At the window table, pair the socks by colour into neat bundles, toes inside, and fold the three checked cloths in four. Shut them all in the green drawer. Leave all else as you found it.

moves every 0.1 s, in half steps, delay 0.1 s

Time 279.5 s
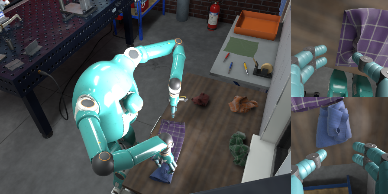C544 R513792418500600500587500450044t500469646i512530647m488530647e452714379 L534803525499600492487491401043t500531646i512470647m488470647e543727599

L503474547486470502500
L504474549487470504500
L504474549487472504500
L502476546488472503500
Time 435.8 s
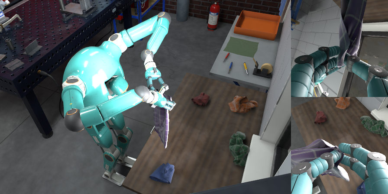C544 R524731473558571541558500418000t500495642i512507645m488506645e422694418 L510731494524543413590523536000t500509644i512494646m488492646e522688612

hold
hold
hold
Lt500485493i500512494m500513494
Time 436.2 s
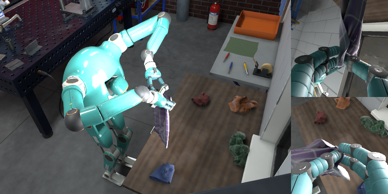C544 R524731473558571541558500418000t500495642i512507645m488506645e422694418 L510731494524543413590523536000t500509644i512494646m488492646e522688612

Lt500488494i500510495m500511495
Lt500490495i500508496m500509496
R501500497 Lt500496499i500502499m500503499
Lt500505501i500493500m500495500
Lt500507502i500491501m500493501
R502500499 Lt500508501i500491501
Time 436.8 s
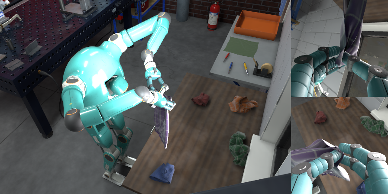C544 R524731472558571541558500418000t500495642i512507645m488506645e422694418 L510731494524543413590523536001t500510644i512493646m488491646e522688612

Lt500504501i500495501m500496500
hold
Lt500501500i500498500m500498500
Lt500502500i500498500m500497500
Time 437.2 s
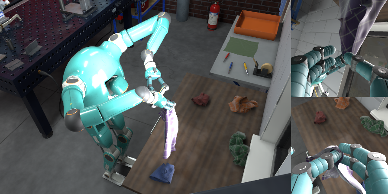C544 R524731472558571540558500418000t500495642i512507645m488506645e422694418 L509731494524543413590523536014t500516646i512485647m488485646e522687612

R500500500 Li500498500
hold
Lt500502500i500498500m500499500
Lt500503500i500497500m500497500
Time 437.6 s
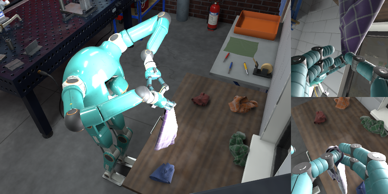C544 R524731472558571541558500418000t500495642i512507645m488506645e422694418 L510731494524543413590523536018t500518646i512483647m488483646e522687612

R502500499 Lt500503500
hold
Li500498500
R502500495 L501500502499500503500t500503500i500497500m500497500
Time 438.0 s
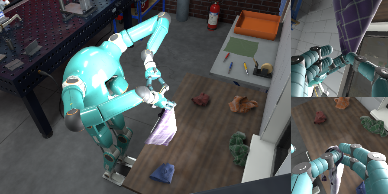C544 R524731472558571541558500418000t500495642i512507645m488506645e422694418 L510731494524543413590523536024t500521646i512480647m488480646e522687612

R506498488 L502502504497498508500t500502500i500498500m500499500
R511498486 L503502505496496511500t500505500i500495500m500495500e499502507
R513498485 L503502505497496512500t500501500i500499500m500498500
R512498483 L503502505498496514500t500506500i500494500m500494500
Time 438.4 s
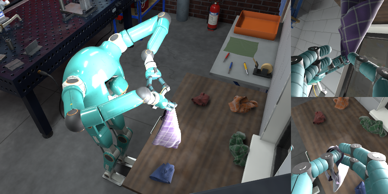C544 R525731470558571541558500418000t500495642i512507645m488506645e423695418 L510732494523542412589528537029t500524646i512477647m488478647e522688613

R513496480 L503504505496496515500t500501500i500499500m500498500
R514496482 L501502506495496513500t500507500i500493500m500493500
R514498482 L501502506497494512500t500501500i500499500m500499500
R512498483 L503502505496494515500t500507500i500493500m500494500
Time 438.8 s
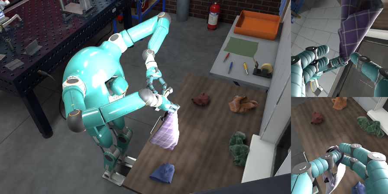C544 R528731466558571541558500418000t500495642i512507645m488506645e424696418 L510732496521542412584538538037t500528646i512473647m488473647e522690616

R509498487 L503504505496494520500
R507498492 L503506505494490525500t500504500
L502506504494486529500t500501500i500499500
R501500497 L501508502493486532500t500501500i500499500m500498500
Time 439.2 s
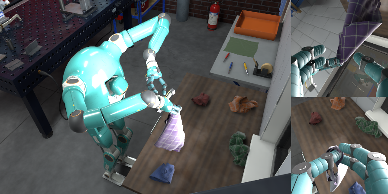C544 R531730464558571541558500418000t500495642i512507645m488506645e425696418 L511733497520542412575551542049t500534646i512467647m488468647e522693618

L501506502493486532500i500499500
R501500497 L501508502494486534500
L499506503494486534500t500501500
R502500499 L499506503493486532500
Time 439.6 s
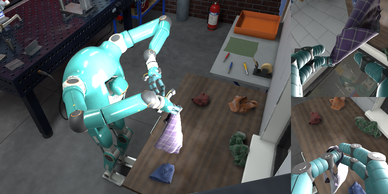C544 R531730463558571540558500418000t500495642i512507645m488506645e426696418 L511734497519543412555570546051t500534646i512467647m488467647e524697619

L502508504493486532500t500501500i500499500m500499500
R502500499 L502508504493486532500
R501500497 L502506504493486532500
L501504502496490524500
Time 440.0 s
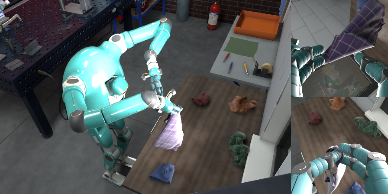C544 R531730463558571541558500418000t500495642i512507645m488506645e426697418 L511736498518543411531583547052t500535646i512466647m488466647e525702620

hold
R500500500
hold
hold
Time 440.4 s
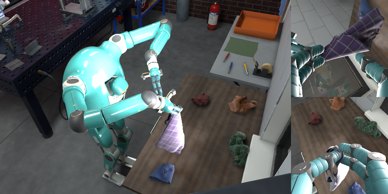C544 R531730463558571541558500418000t500495642i512507645m488506645e426697418 L511736498518543411520587546052t500535646i512466647m488466647e525704620

hold
L501504502498494514500
R502500499 L501506502495488527500t500501500i500499500m500499500
L501508502493484532500
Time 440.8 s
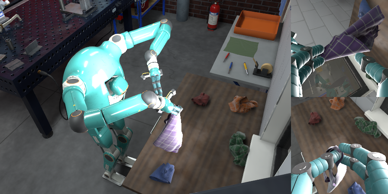C544 R531730463558571540558500418000t500495642i512507645m488506645e426697418 L511737499517543412515588546052t500535646i512466647m488466647e525704621

R501500497 L501506502494484534500
L500506504494486534500
R501498497 L502506504493486532500t500501500i500499500m500499500
L502506504493486532500
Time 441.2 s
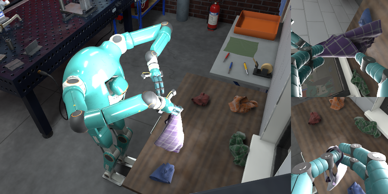C544 R531730462558571541558500418000t500495642i512507645m488506645e426697418 L511738499517543411488590542054t500536646i512465647m488465647e525709622

R502500499 L501508502493486532500
L501508502493486532500
L501508502493486532500e498520505
R502500499 L501508502494484534500e498520505
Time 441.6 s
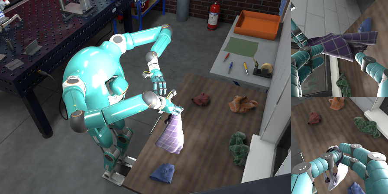C544 R532730462558571540558500418000t500495642i512507645m488506645e426697418 L511740500516542411462586534055t500537646i512465647m488465647e526715623

L501508502492484535500e499526503
L501512502493486532500
L500510500493486532500
L500506500493486532500
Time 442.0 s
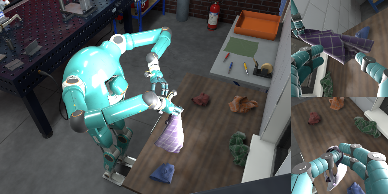C544 R532731462558571541558500418000t500495642i512507645m488506645e426697419 L512742500515542410438575524055t500537646i512465647m488465647e525720623

L501510502493486532500
L501510502493484532500
L501510502493484532500
L500508500493486532500
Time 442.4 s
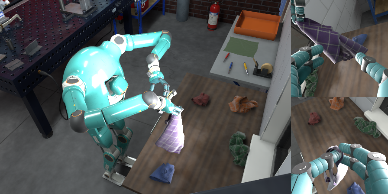C544 R532730462558571540558500418000t500495642i512507645m488506645e426697419 L512744500515541410419558513055t500537646i512465647m488465647e525727624

L500510500493486532500
L501510502494486534500
R502500499 L501510502494486534500
L501508502493484532500
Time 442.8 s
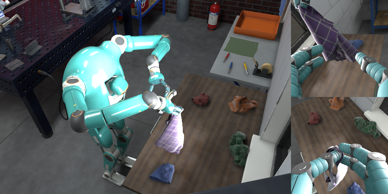C544 R532730462558571540558500418000t500495642i512507645m488506645e426697419 L512746500515540409407536501055t500537646i512465647m488465647e524734624

L500508500493484532500
L500510500493486532500
L501510502493486532500
L501508502493486532500
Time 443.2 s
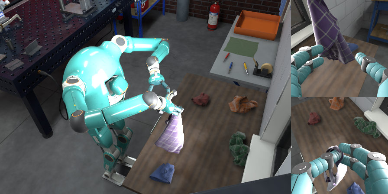C544 R532730462558571541558500418000t500495642i512507645m488506645e427697419 L512748501515539409401512488055t500537646i512465647m488465647e523741624

L500510500493486532500
L500508500495488527500
L500506500495492518500
L500502500498496510500
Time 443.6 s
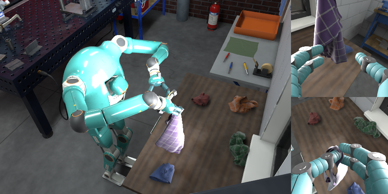C544 R532730462558571541558500418000t500495642i512507645m488506645e427697419 L512750501516538409403488478055t500537646i512465647m488465647e521748624

L500500500499498503500
hold
hold
hold
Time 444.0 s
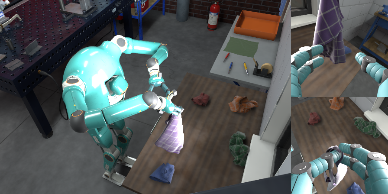C544 R532730462558571540558500418000t500495642i512507645m488506645e427697419 L512750501516537409404484476055t500537646i512465647m488465647e520750623

E500498
E497482
E491452
E486421
E482401
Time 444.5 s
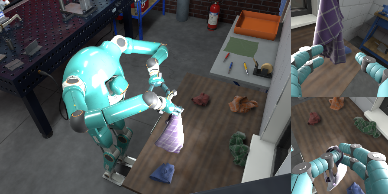C544 R532730462558571540558500418000t500495642i512507645m488506645e427697419 L512750501516537409404484477055t500537646i512465647m488465647e520749623

E482402
E486422
hold
hold
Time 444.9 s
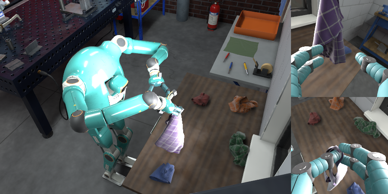C544 R532730462558571540558500418000t500495642i512507645m488506645e427697419 L512750501516537409404484477055t500537646i512465647m488465647e520749623

hold
hold
hold
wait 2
R502500499500508500500 L502500499
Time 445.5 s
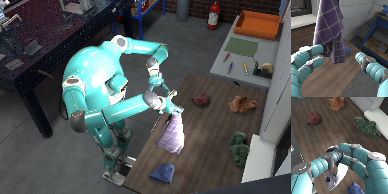C544 R532730462558571540558500418000t500495642i512507645m488506645e427697419 L512750501516537409404484476055t500537646i512465647m488465647e520749623

R503500498500514500500 L504500500
R505500497502522499500 L506500499
R506500494502528499500 L508498498500498500500
R507500496500530500500 L508498498
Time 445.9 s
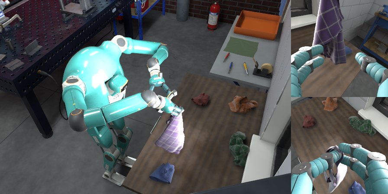C544 R533730461563570533547500412000t500495642i512507645m488506645e426695419 L513750501516537409404484476055t500537646i512465647m488465647e520749624

R505500497500530500500 L508498498500498500500
R506500499500530500500e502472511 L511500498
R507500496500530500500 L511498498500498500500e503490501
R508500498500530500500 L509498499
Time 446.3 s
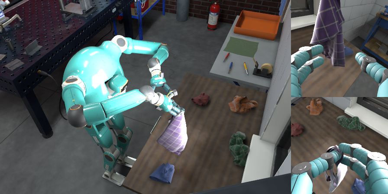C544 R535730460569570518526500403000t500495642i512506645m488506644e425690420 L515750500518537409405484475055t500537646i512465647m488465647e520749623

R508500498500530500500 L508498498
R508504498501530502500 L508502498500498500500
R508500498500530500500 L510500496
R507500496500532500500 L510498496500498500500
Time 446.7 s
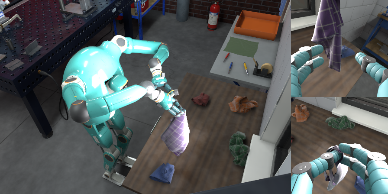C544 R537731459571571503504500400000t500495642i512506645m488506644e428686423 L517749500519537409405484474055t500537646i512465647m488465647e521748623

R508500498500532500500 L511498495
R508500498500530500500 L514498496500498500500
R508500498500530500500 L516498495
R507502496500530500500e528486523 L517496494497498499500
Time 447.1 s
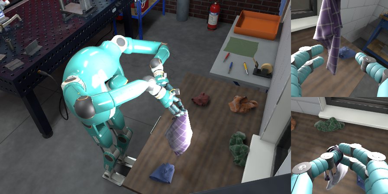C544 R538731458569571486481500402000t500495642i512506645m488505644e433684427 L520749499520537409405484473055t500537646i512465647m488465647e521747622

R507502496500530500500e529486524 L517498494
R508500498500530500500e530488526 L517498494498498501500
R508500498500530500500 L516498492
R509500499500530500500 L516498492499498498500
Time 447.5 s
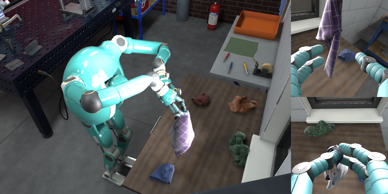C544 R540731457564571471459500409000t500495642i512506645m488505644e439682432 L524748497521536409406484472055t500537646i512465647m488465647e521747622

R509502499498528501500e544544506 L516498495499498498500
R509500499497528499500m500487494e554594493 L516498495497496499500
R507504493500530500500e557608498 L517498494
R507498493502530499500e553596514 L516496492
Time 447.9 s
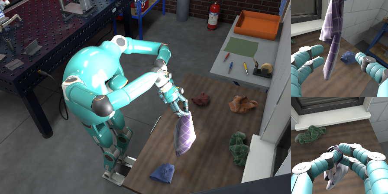C544 R541731456557571457440499420000t500495642i512506645m488505644e449691434 L527748496523535409406484470055t500537646i512465647m488465647e522748621

R507500496500530500500e551580525 L515498493500498500500
R507500496499526498500e541558529 L513498494
R505506497498520501500e529540524 L511500495
R502500499497512499500 L506496499497500499500
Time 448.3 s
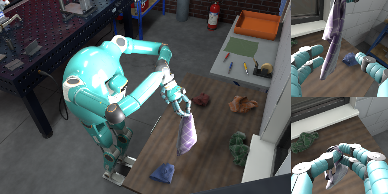C544 R543731455547571447425500433000t500495642i512506645m488505644e459708439 L531748495524535409406484469055t500537646i512465647m488465647e522747619

hold
R500500500500500500500 L500500500
hold
hold
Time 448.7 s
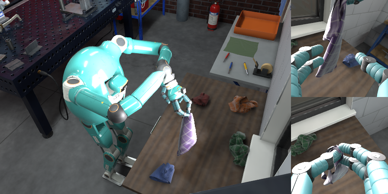C544 R543731455545571446423500436000t500495642i512506645m488505644e461710441 L531747495524534409406484469055t500537646i512465647m488465647e522747620

hold
hold
hold
hold
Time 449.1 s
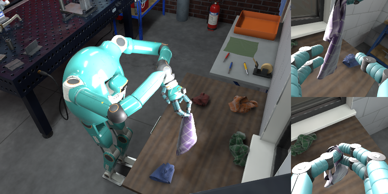C544 R543731455545571446423500436000t500495642i512506645m488505644e461710441 L531747495524534409406484469055t500537646i512465647m488465647e522747620

hold
hold
hold
hold
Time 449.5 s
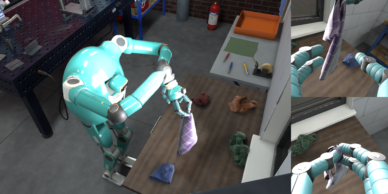C544 R543731455545571446423500436000t500495642i512506645m488505644e461710441 L531747495524534409406484469055t500537646i512465647m488465647e522747620

hold
hold
hold
hold
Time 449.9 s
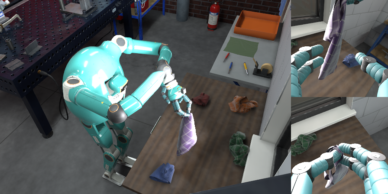C544 R543731455545571446423500436000t500495642i512506645m488505644e461710441 L531747495524534409406484469055t500537646i512465647m488465647e522747620

hold
hold
hold
hold
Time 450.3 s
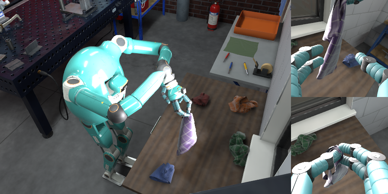C544 R543731455545571446423500436000t500495642i512506645m488505644e461710441 L531747495524534409406484469055t500537646i512465647m488465647e522747620

hold
hold
hold
hold
hold
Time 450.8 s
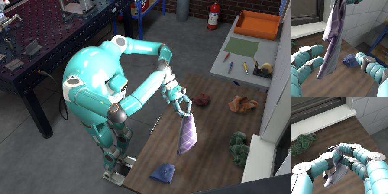C544 R543731455545571446423500436000t500495642i512506645m488505644e461710441 L531747495524534409406484469055t500537646i512465647m488465647e522747620

hold
hold
hold
hold
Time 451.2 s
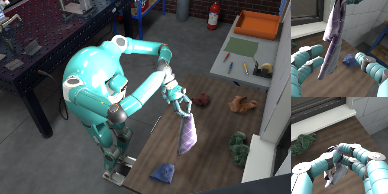C544 R543731455545571446423500436000t500495642i512506645m488505644e461710441 L531747495524534409406484469055t500537646i512465647m488465647e522747620

hold
hold
L500502500
L505514504501504497500
L511528507503510493500t500499500i500501500m500501500
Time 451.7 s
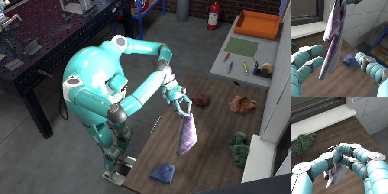C544 R543731455545571446423500436000t500495642i512506645m488505644e461710441 L531747495524534409406484469055t500537646i512465647m488465647e522747620

L520544509505518492500t500495500i500503500m500503500
L523556511504524491500t500497500
L526560512503526489500t500494499i500505499m500505499e506452525
L524558513504524488500t500498500i500503500m500503500e510440513
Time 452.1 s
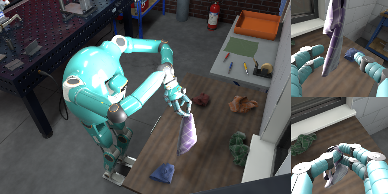C544 R543731455545571446423500436000t500495642i512506645m488505644e461710441 L535757497515535408402490481050t500534646i512466647m488466647e522743625

L524552513503520489500t500496500i500503500m500503500e508454502
L522544510504516491500t500501500i500500501m500500501e502494499
L518542506503516493500t500499500e494540494
L515548493501518495500t500501500i500501500m500501500
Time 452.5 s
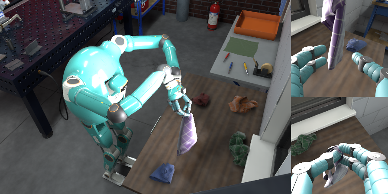C544 R543731455545571446423500436000t500495642i512506645m488505644e461710441 L540768499504537407400498495044t500530645i512470647m488470646e523736626

L516556483501518497500t500499500m500501500
L514560477499518498500m500502500
L516560476497518499500m500501500
L516560476500518500500t500496499i500504499m500503499
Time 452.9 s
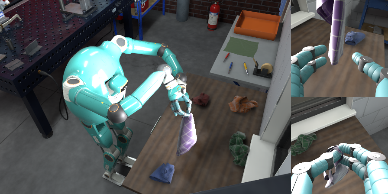C544 R543731455545571446423500436000t500495642i512506645m488505644e461710441 L543780497492538408400500508044t500531645i512470647m488470647e520752620

L516558476500516500500t500500501i500501500m500501500
L512548481499514498500t500497500i500503500m500503500
L508536486499510498500t500501500i500500501m500501500
L505518492
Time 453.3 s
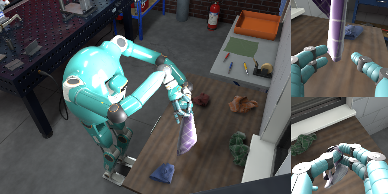C544 R543731455545571446423500436000t500495642i512506645m488505644e461710441 L546793492481537409402500521040t500529646i512472646m488472647e518762608

Lt500501500i500499500m500499500
hold
hold
hold
L500502496
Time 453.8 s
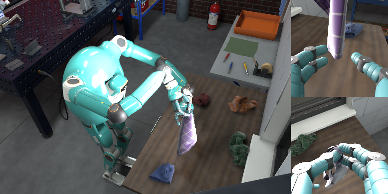C544 R543731455545571446423500436000t500495642i512506645m488505644e461710441 L546795491479537410403500522040t500529645i512472647m488472646e517764605

L500506488t500502500i500498500m500498500
L498508482
L498510478t500503500i500497500m500497500
L497512476i500498500
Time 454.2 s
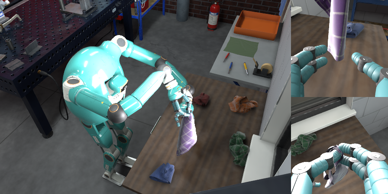C544 R543731455545571446423500436000t500495642i512506645m488505644e461710441 L546796489479537410403500522043t500530645i512471647m488471646e517764603

L499512475t500501500i500499500
L498510478
L496508482
L495506484
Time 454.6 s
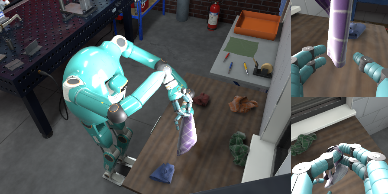C544 R543731455545571446423500436000t500495642i512506645m488505644e461710441 L546799484479537410403500523046t500532645i512469647m488469646e516765597

L498506485
L497506488
L496504490
hold
